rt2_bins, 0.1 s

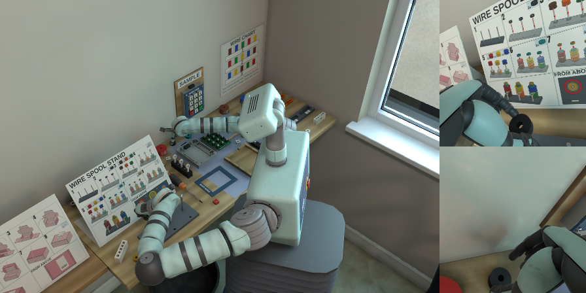R 578 -464 29, 31 5 -95, 18 -98 0, 27, tips 13 12 104, 13 66 106, 6 37 62. L 484 78 134, 5 -30 -95, -99 -17 0, 15, tips 12 -20 105, 13 -58 105, 5 -37 56. Base. Camera -47 1045 1441, 19 -72 -67, -97 -25 0

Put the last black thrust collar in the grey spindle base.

0 128 128 125 128 128 128 182 128 130 128 128 126 128 128 128 128 128 128 127 128 128 128 255 128 128 128 128 128 128 128 128 128 128 128 128
